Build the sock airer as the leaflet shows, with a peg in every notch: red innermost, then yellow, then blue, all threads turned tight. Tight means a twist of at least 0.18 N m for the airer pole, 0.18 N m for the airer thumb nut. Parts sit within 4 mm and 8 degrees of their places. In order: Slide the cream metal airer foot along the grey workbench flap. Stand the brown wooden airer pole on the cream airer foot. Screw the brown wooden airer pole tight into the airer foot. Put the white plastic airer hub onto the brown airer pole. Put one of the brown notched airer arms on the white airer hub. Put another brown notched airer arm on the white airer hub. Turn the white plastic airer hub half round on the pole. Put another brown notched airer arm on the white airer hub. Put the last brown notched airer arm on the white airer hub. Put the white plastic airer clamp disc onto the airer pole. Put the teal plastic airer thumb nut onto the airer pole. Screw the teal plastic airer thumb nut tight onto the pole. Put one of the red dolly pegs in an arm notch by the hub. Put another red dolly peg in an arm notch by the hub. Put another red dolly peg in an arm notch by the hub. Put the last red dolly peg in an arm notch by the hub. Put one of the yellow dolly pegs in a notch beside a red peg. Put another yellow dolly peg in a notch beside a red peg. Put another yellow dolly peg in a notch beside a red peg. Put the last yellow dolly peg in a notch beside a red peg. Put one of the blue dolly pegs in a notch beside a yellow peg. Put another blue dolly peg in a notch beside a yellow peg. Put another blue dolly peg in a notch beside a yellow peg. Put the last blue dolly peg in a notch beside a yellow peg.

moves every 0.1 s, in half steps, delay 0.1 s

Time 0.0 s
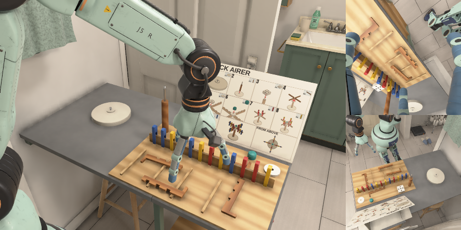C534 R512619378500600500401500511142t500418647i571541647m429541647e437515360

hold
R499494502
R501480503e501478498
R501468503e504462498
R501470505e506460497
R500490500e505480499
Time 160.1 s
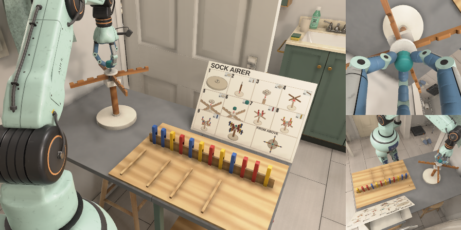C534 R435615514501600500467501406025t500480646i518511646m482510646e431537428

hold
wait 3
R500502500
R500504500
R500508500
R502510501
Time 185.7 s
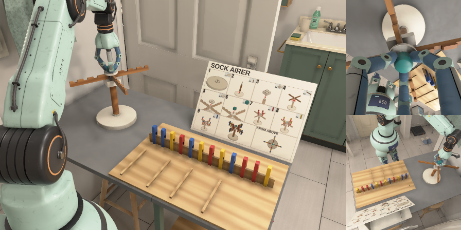C534 R435620515500600500596500473024t500480646i518509646m483511646e431538430

R500498500500538500500t500526485i466483476m528480478
R500498500500536500500t500528483i463481472m531478475
R500498500500538500500t500530482i462481470m532477473
R500498500500538500500
R500498500500536500500
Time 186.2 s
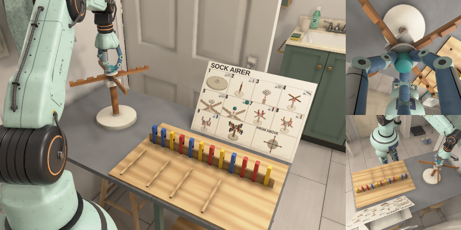C534 R435620515500600500581501441024t500480646i518509646m484512645e431538429

R500498500500528500500
R500498500500518500500
R502498501500514500500i460484470m530475473
R502498501500514500500
R502498501500514500500
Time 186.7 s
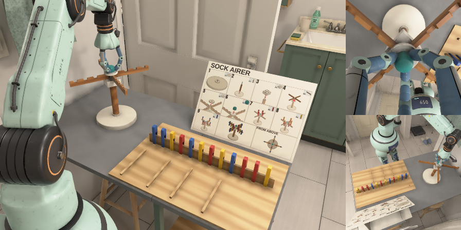C534 R435620514500600501568501426024t500480646i520508646m485513645e431538429

R502498501500514500500i459485470m529474474
R502498501500514500500
R502498501500514500500t501529482m528473474
R502498501500514500500
R500500500500498500500t501530482i458486470
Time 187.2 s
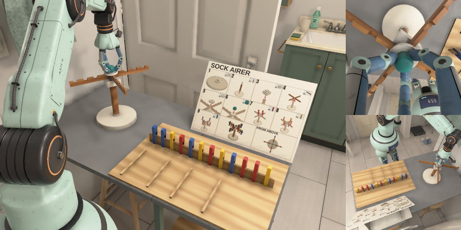C534 R435620514500600501559501419024t500480646i519508646m485513645e431538429

hold
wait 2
Rt501529482m529473473
Rt501522489i469488481m523480483
Rt500507497i490496496m507493496
R500498500t500499500i501500500m499501500
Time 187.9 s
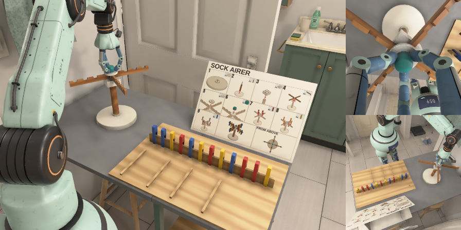C534 R435620514500600501561501421024t500480646i518509646m484511645e431538429

Rt500497500i503502500m498502500
Rt500495500i505503500m496502500
Rt500491500i507505499m492503500
Rt500493500i505504499
Rt500496500i502503500m495501501
